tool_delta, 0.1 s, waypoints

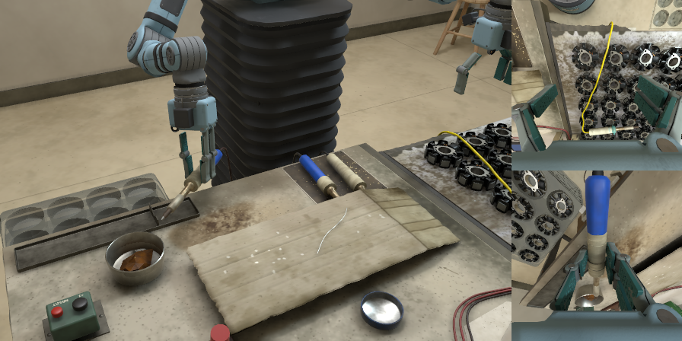R -116 558 810, 6 96 -28, 93 -15 -33, 30. L 482 441 956, 0 100 0, 89 0 45, 120. Camera 627, 0 57 82, 100 0 0

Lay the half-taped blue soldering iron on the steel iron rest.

R445462507508500535485 L500500500
